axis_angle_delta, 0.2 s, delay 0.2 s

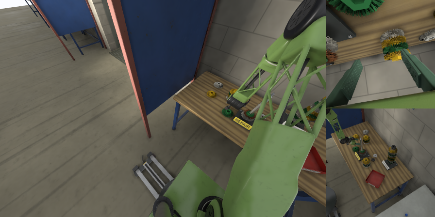R 840 182 110, 78 -5 -63, 6 100 0, 83. Base. Camera -5 244 801, 44 40 -81, 67 -74 0

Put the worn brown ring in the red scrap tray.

position: -5.5 -6.5 4.5; rotation: -0.67 0.74 0.00 0.5; gripper: 5.4
base: 0.0 0.0 0.0
